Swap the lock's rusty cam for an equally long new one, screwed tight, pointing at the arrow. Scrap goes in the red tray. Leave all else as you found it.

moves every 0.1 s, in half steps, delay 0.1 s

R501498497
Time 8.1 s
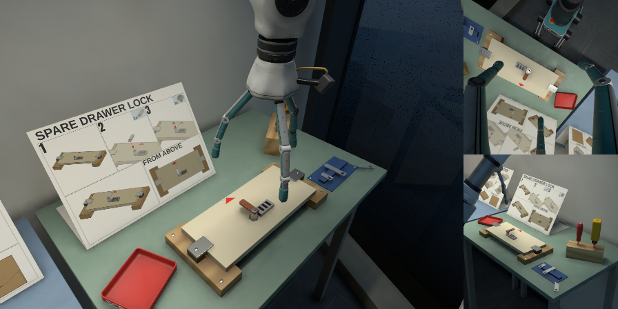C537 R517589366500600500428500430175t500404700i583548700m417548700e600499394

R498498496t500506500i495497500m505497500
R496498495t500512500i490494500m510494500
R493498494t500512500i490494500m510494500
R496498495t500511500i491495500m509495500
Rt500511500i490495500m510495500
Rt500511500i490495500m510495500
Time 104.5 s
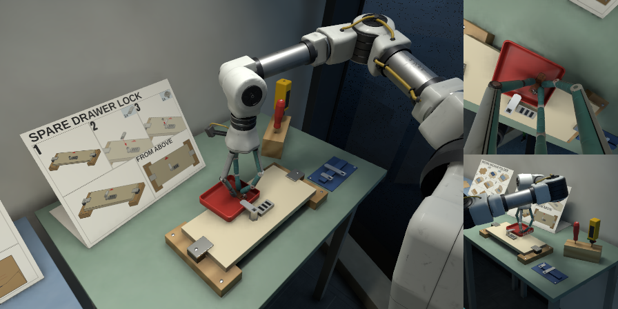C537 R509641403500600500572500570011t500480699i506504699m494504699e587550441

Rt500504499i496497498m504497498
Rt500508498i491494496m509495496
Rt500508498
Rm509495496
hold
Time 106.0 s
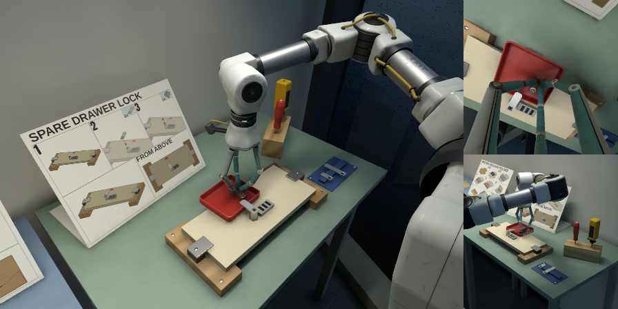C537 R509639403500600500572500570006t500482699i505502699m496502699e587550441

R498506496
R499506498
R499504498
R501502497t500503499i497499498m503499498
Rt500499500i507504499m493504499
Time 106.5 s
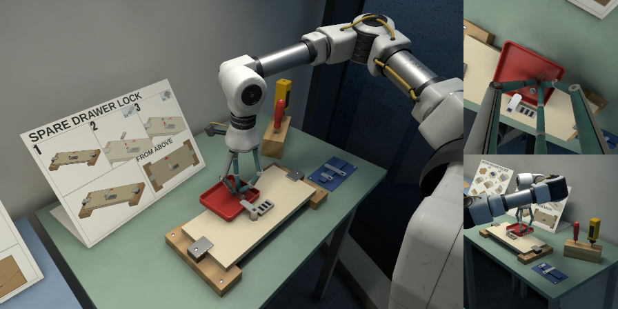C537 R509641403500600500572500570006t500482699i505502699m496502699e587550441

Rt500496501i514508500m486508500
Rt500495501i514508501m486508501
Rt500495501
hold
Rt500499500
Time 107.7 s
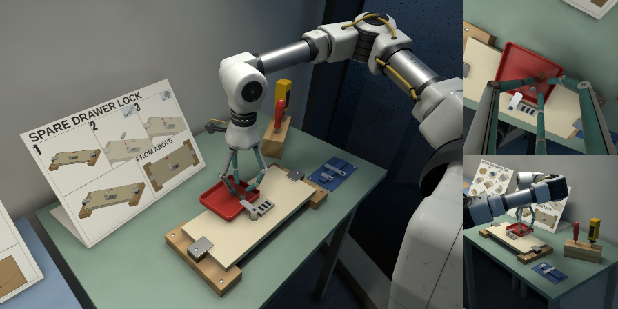C537 R509638403500600500574500567032t500477700i519511700m481511699e587549441

R505468487500552500500t500505500
R510476478500554500500t500504499i494497498m506497498
R512486473500552500500t500501500i499499500m501499500
R512502477502540499500
R508512483502524499500
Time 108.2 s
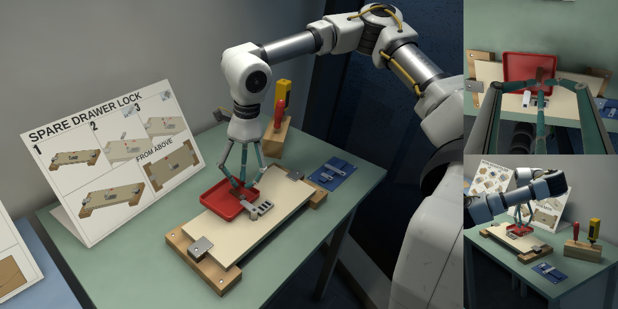C537 R510632400500600500594500535019t500483699i513508699m487508698e588544440

R504512489500510500500
hold
hold
hold
R498508496t500503500i497499500m502499500
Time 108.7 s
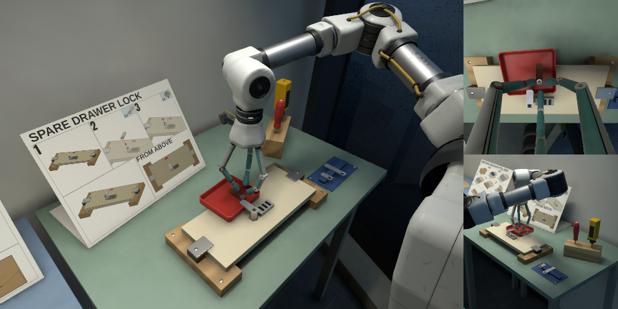C537 R511634398500600500597500525021t500483699i515508700m485508699e588544440

R497516493t500502499i497498499m503499499
R497520493t500507498i491495497m509495497
R499516492t500499500i500499500m500501500
R500512496t500503499i496498499m503498499
R500512496t500499501i503502502m498501502
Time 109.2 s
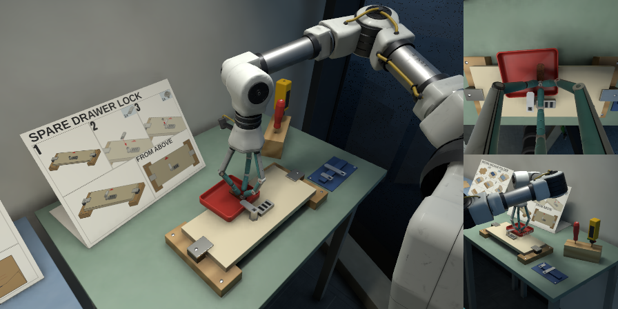C537 R511637398500600500597500525009t500488698i508505698m491505698e587546440

R499512498t500501500i498499500m501499500
R499512498t500504499i494496498m506496498
Rt500500501i501501501m499500501
Rt500501500i498499500m502499500
Rt500499502i501501502m499501502
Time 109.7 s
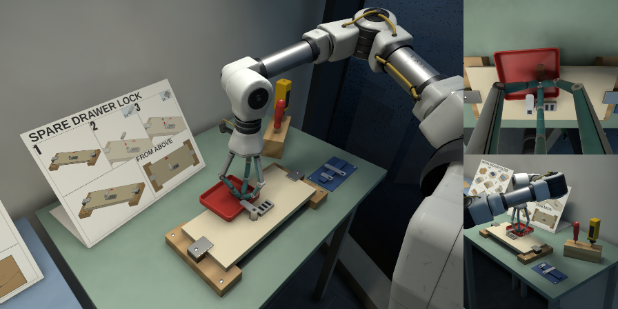C537 R511640398500600500597500525006t500489698i507504698m492504698e586547440

Rt500501500i499499500m501500500
Rt500505498i494496497m506497498
Rt500506497i492496496m507496497
Rt500506498i492496497m508495497
Rm506496498
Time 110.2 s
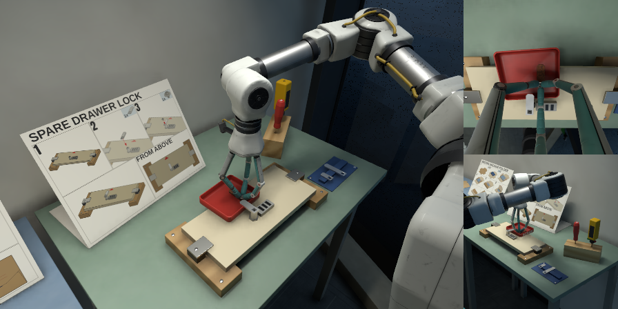C537 R511640398500600500597500525004t500490698i506503698m492505698e586547440

hold
hold
R501498497
R501492497
R500488496
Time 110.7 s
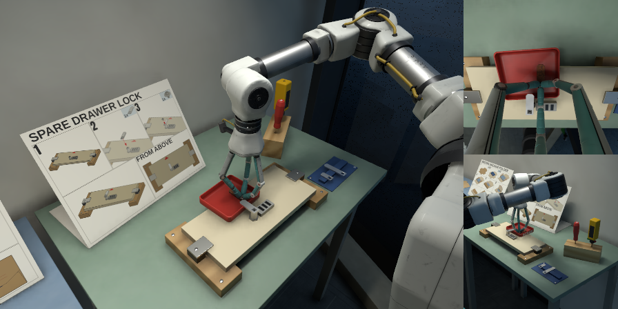C537 R511640398500600500597500525004t500491698i506503698m492504698e586547440

R500480496t500503499i495497498m506497498
R500470496t500501500i497498499m504498499
R501458497
R500450496e510474493
R502448490t500501500
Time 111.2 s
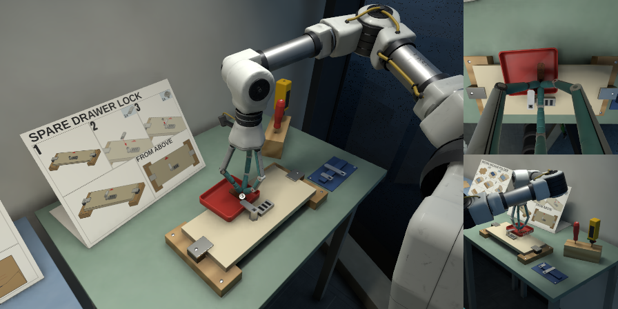C537 R511634397500600500597500525001t500492698i505502698m494503698e587545440

R507460477t500502500i497499499
R513472461t500501501i498499501m501499501
R520484443t500502501
R524492435t500503501i498499501m502499501
R523498437t500504500i497499500m504498500
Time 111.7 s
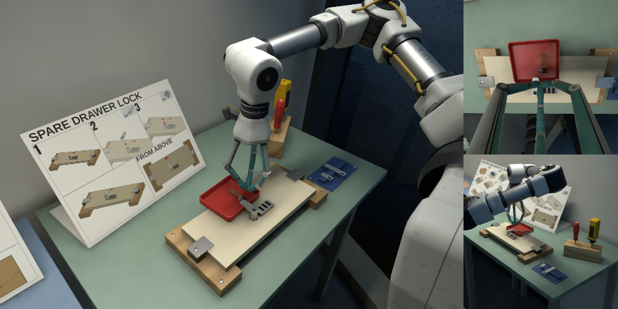C537 R513627390500600500597500525001t500492699i505502700m494503699e587540438

R519500450t500501500i498499500m501500500
R510500469t500505498i493496497m506497497
R504500485m507496497
Ri493496497
hold
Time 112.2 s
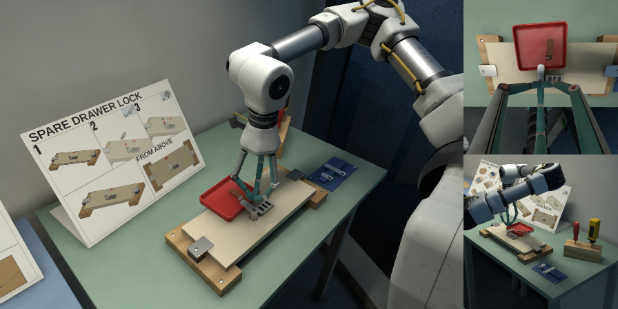C537 R517628383500600500597500525000t500494699i504503700m495503699e585538437

R498492501i494497497m505497498
R497482508t500498499i500500499m500501499
R491476524t500492500i508504500m493504500
R482482548t500489500i510506500m491506500
R476492563
R475500566i505503500
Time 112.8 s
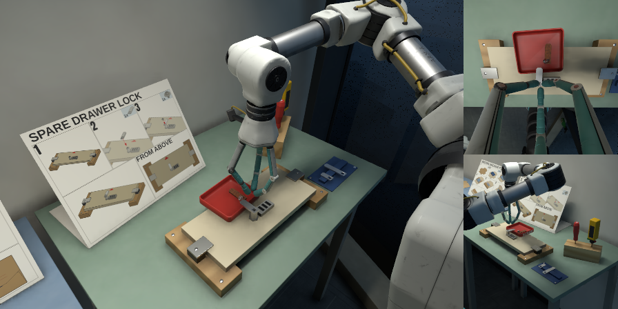C537 R515625387500600500597500525012t500487699i510506700m489506699e587539437

R480512553
R487532530
R494548511e496520506
R496548502
R499536498
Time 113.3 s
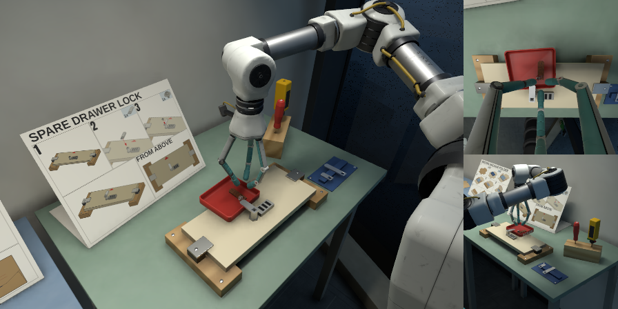C537 R511629397500600500597500525022t500483699i515509700m485509699e588543439

R501518497
hold
hold
hold
R498500496500488500500
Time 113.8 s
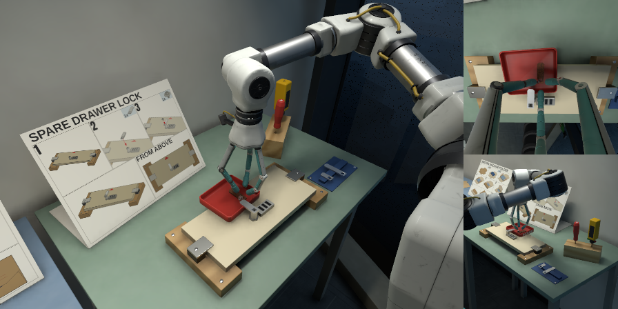C537 R511634398500600500597500525022t500483699i515509700m485509699e587545440

R497502497500472500500
R496504495500452500500
R494506496503436501500
R494506496503428501500
R494506496500430500500e495514502
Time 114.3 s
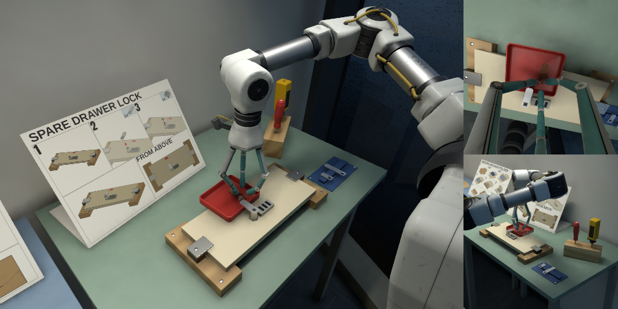C537 R510635397500600500585500553022t500483699i515509700m485509699e586547440

R497506497500438500500
R497506497500450500500
R498510496500464500500
R498512496500478500500
R499514498
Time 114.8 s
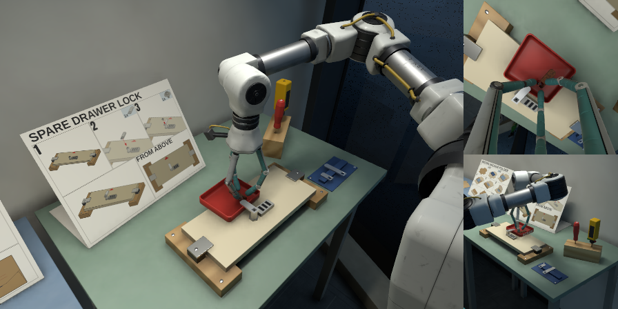C537 R509638397500600500557500582022t500483699i515509700m485509699e585549441

R501512497
R504508498
R504502500
R505498502
R505496502
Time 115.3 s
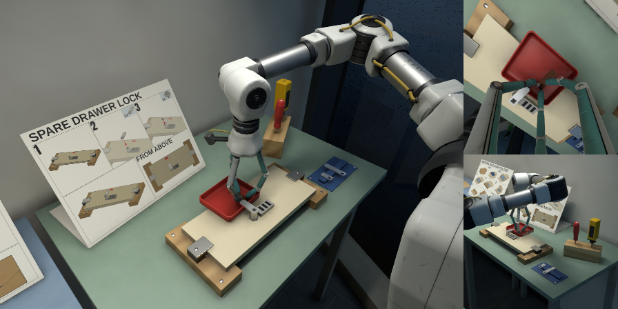C537 R510640398500600500554500584022t500483699i515509700m485509699e585551441

R503496503
R503494501
R503494501
R504494500
R505496502
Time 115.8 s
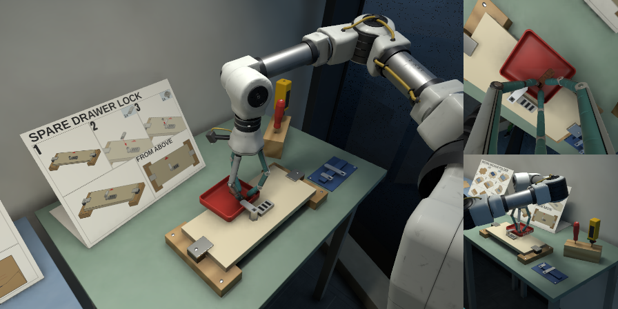C537 R511639399500600500554500584022t500483699i515509700m485509699e587551441

R505496502
hold
R503496501
R503496501
R504496500
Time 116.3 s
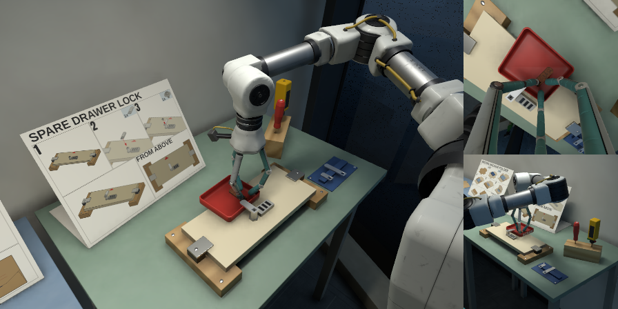C537 R511639399500600500554500584022t500483699i515509700m485509699e588551442

R504496500
hold
R502498499
hold
hold
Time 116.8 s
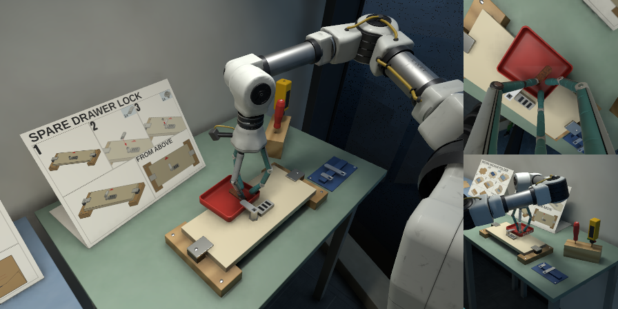C537 R512639400500600500554500584022t500483699i515509700m485509699e589551442

hold
hold
R502498499
hold
R503498501
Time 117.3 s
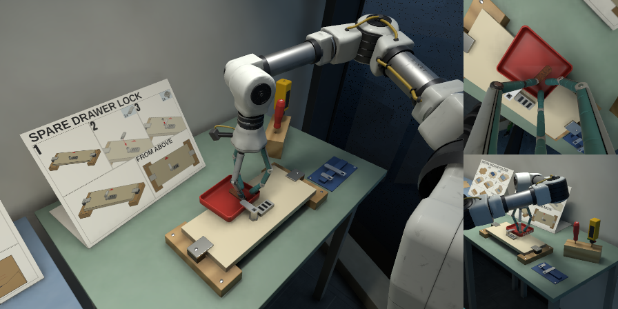C537 R512639400500600500554500584022t500482699i515509700m485509699e589551442

hold
R502498499
R502498499
R502496499
R502494499
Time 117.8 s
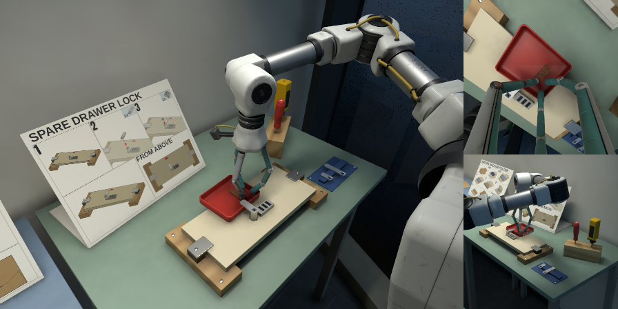C537 R513639401500600500554500584022t500482699i515509700m485509699e590551442

R501490497
R498486496
R498486495500508500500
R497486493500520500500
R496488491500540500500
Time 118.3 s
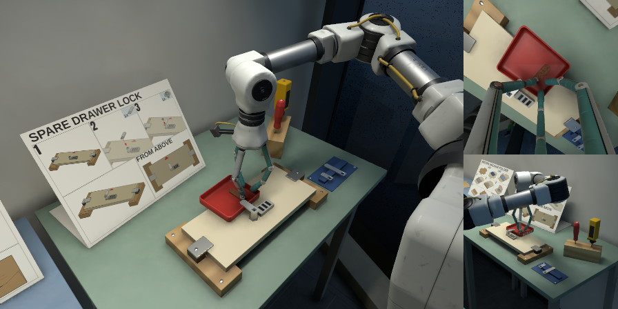C537 R513637401500600500557500582022t500482699i515509700m485509699e590550442

R495490489500556500500e496486495
R494492487500566500500e492480492
R494492487500570500500e493486494
R494492487500566500500e491488495
R495494489500556500500
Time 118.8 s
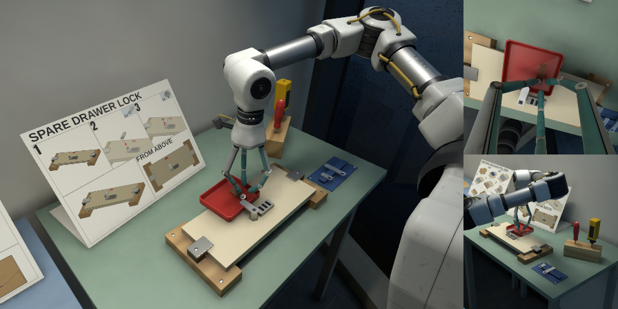C537 R512635399500600500587500550022t500482699i515509700m485509699e589547441

R495496494500542500500
R498496495500530500500
hold
hold
hold
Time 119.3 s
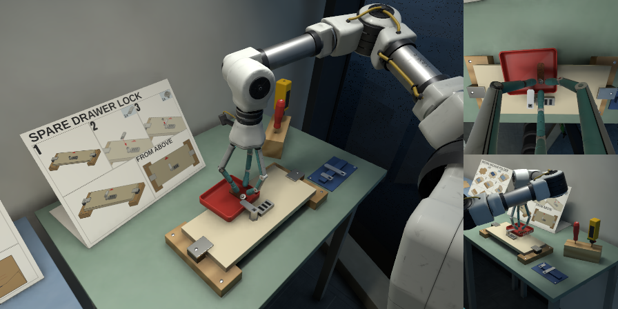C537 R511634398500600500597500525022t500482699i515509700m485509699e588545440

hold
R497500503502482499500t500495500i504502500m495502500
R494502511502462499500
R492504517500442500500m496502500
R492504521500432500500
R493506518500438500500e505518506
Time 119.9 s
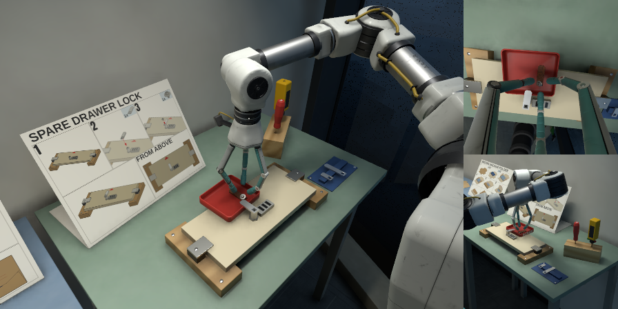C537 R510635400500600500590500543031t500478699i519511700m481511699e587547440

R495506513500452500500e504512505
R496510506501470502500
R499514503501484502500
R500516500
R501516497
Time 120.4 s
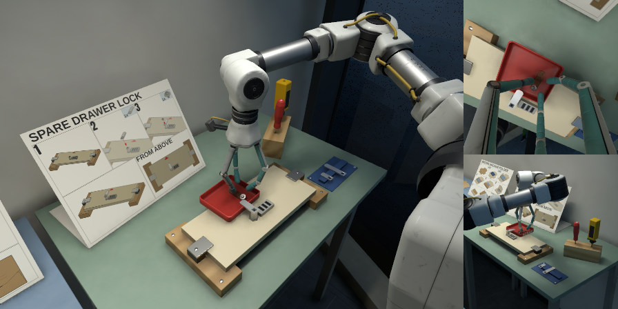C537 R509637403499600500571500571032t500477699i519511700m481511699e588549441

R500516496
R498514496t500502500i497498500m502499500
Rt500505500i495497500m504498500
R499504498
R501500497t500505500i495497500m504498500
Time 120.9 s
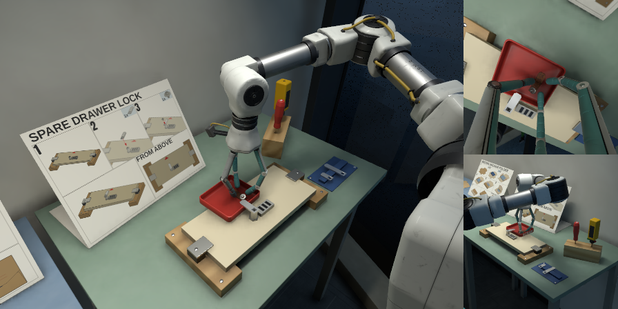C537 R509641403499600500570500571027t500480699i517509700m482510699e587551442

Rt500498500i495497500m504498500
Ri495497500m504498500
Ri495497500m504497500
Ri495497500m504497500
Ri495497500m504497500
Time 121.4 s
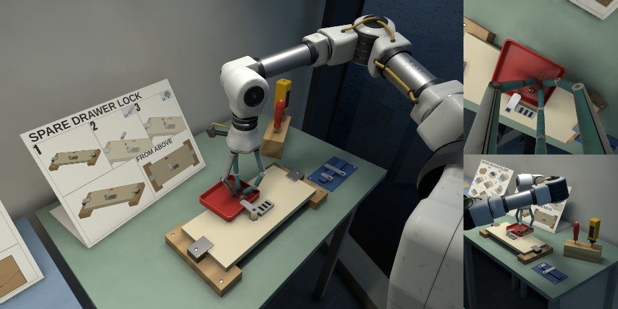C537 R509641403499600500570501571017t500480699i510506700m488507699e588551442

Ri495497499m504497500
Ri495497499m504497500
Rm505497500
Rm505497500
Rt500503499i497497498m504498498
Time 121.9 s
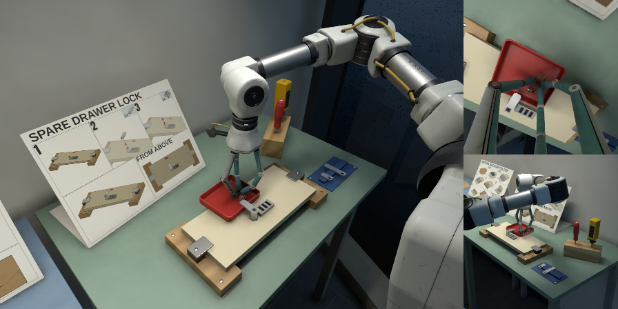C537 R509641403499600500570501571010t500479699i504503700m493504700e588551442

Rt500508498i491494496m509495496
Ri490494496m509495495
hold
hold
hold
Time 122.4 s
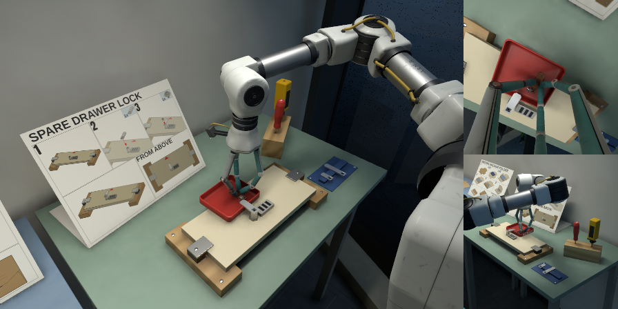C537 R509641403499600500570501571006t500482699i504502699m495502699e588551442

hold
R499496498
R499494498
R499490498
R500488496
R500488496
R501490497
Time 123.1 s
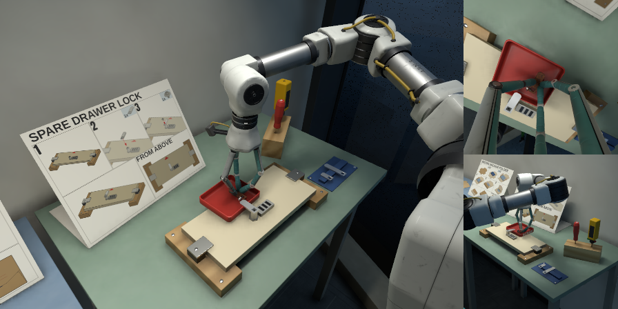C537 R509640403499600500570500571006t500482699i504502699m495502699e588551442

R499494498
R499500498
R500504496
R501506497
R501506497
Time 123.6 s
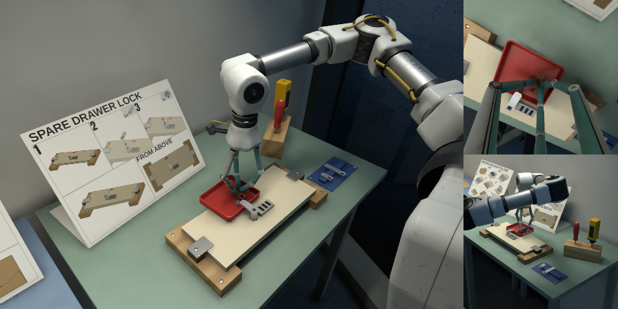C537 R509640403499600500570500571006t500482699i504502699m495502699e588551442

R499504498m508496497
Rt500503499i497499498m503499498
R498500496t500499500i507505499m493505500
Rt500496501i515509500m487509501
Rm487508501
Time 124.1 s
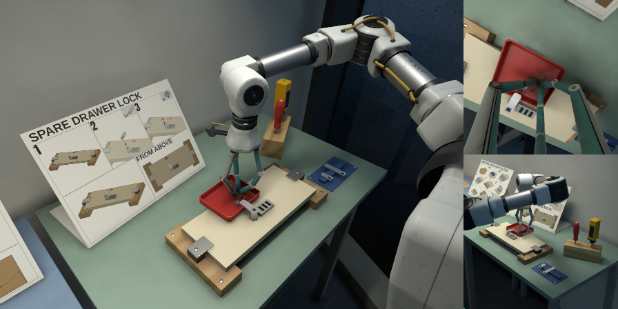C537 R509641403499600500570500571007t500482698i505503699m494503699e587551442

R501498497i510505501
hold
hold
hold
hold
R501488497
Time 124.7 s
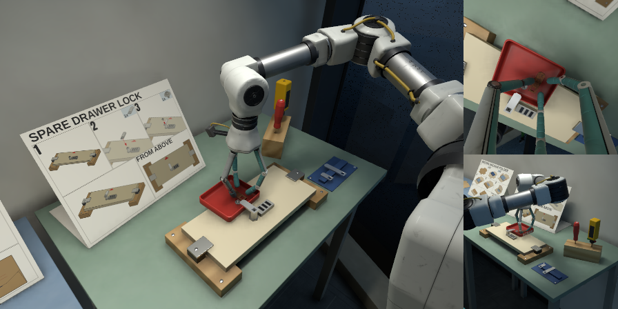C537 R509641403499600500570500571032t500478700i519511700m481511700e587551442

R501478497500504500500
R499468498500518500500
R500466496499534498500t500503500i497499500m503499500
R501466493499548498500t500503499i497499499m503498499e506476495
R504468485499554498500t500507498i492496497m508495497
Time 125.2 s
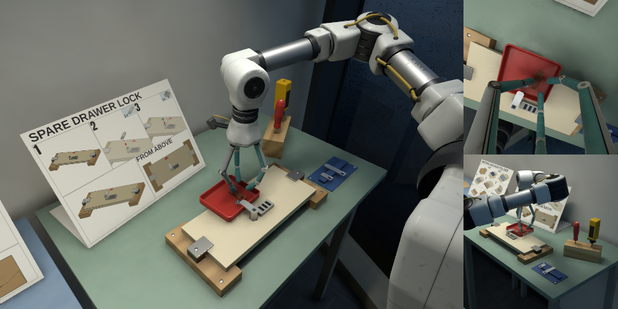C537 R509636403499600500579501561029t500479700i518510699m482510700e588549441

R507476477502556499500t500503500i498498500m502499500
R509486472502552499500t500503500i497498500m503498500
R508502474500540500500t500499501i502501502m498501502
R505512482500524500500
R504512489500512500500i501501501
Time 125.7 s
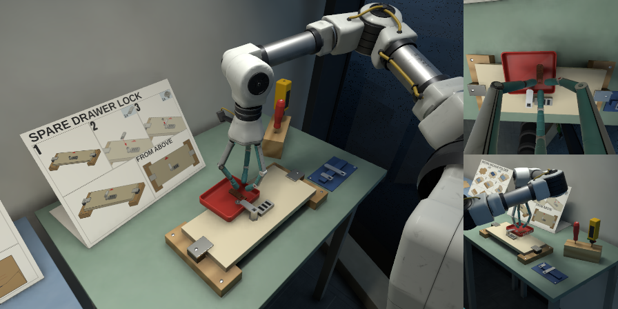C537 R511633399500600500596500528020t500483699i515508699m486508699e588545440

hold
hold
hold
R492498488t500497500i502501500m497502500
R485498481
R480496474i502501500
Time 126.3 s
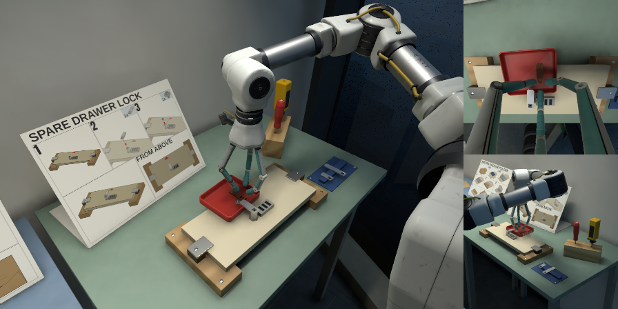C537 R511634398500600500597500525023t500482699i515509700m485509700e587545440

R482496475t500499500
R488496483
hold
hold
hold
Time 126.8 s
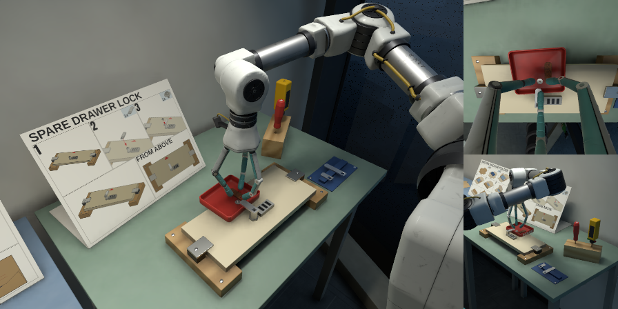C537 R507634394500600500597500525028t500480699i517510700m482510700e582545438

R502500499500488500500
R505500502500474500500
R507502506500456500500e511508506
R508504508500444500500
R509504509500436500500
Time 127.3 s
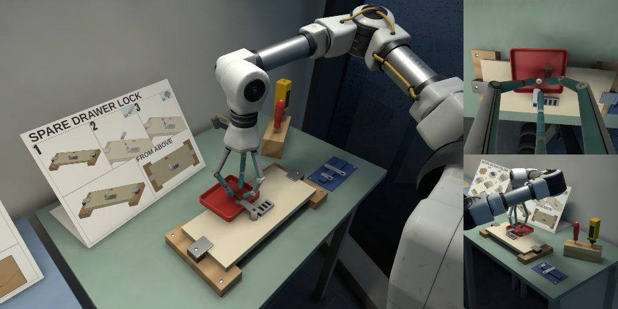C537 R508634395500600500593500537028t500480699i517510700m482510700e583546439

R509504509500434500500
R509502509500440500500
R508502508500450500500
R506504504500462500500
R503506503500472500500
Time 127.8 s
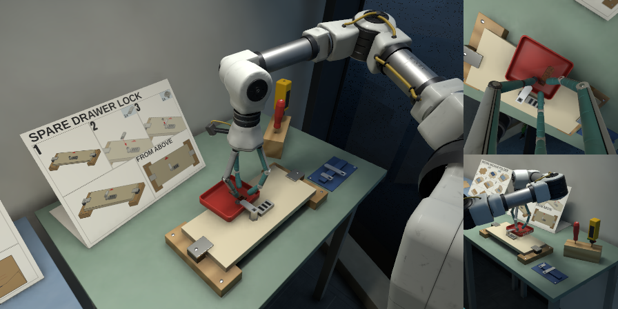C537 R510635397500600500566500575028t500480699i517510700m482510700e586549441

R502508499
R499508498
R499504498502498499500
hold
R501498497
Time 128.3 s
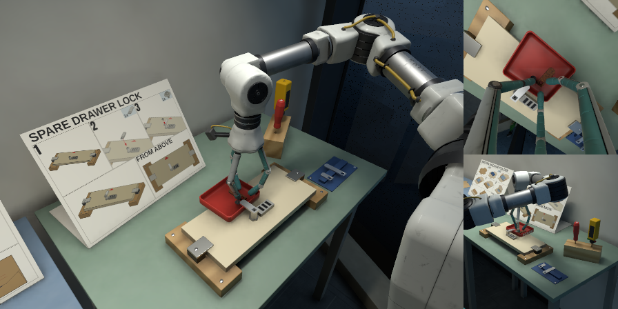C537 R510637398500600500556500583028t500480699i517510700m482510700e586551441

hold
hold
R500500496
R498502496
hold
R499502498
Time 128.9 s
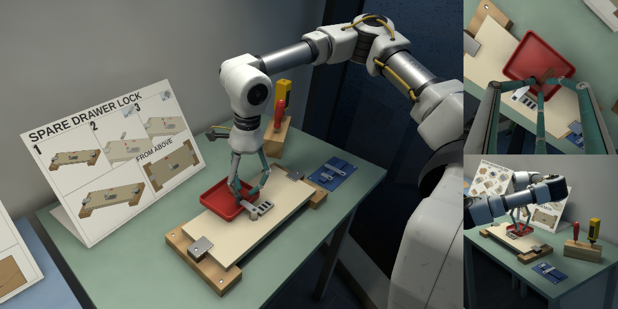C537 R510638398500600500556500583028t500480699i517510700m482510700e586551441

R502500499
R503500501
R503500503
R503500503
R503500503
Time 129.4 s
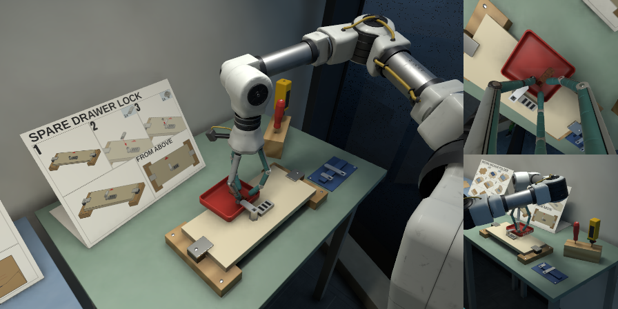C537 R511638398500600500556500583028t500480699i517510700m482510700e586551441

hold
R503500501
R503500501500500500500
R503500503t500500501
R503500503e510498502
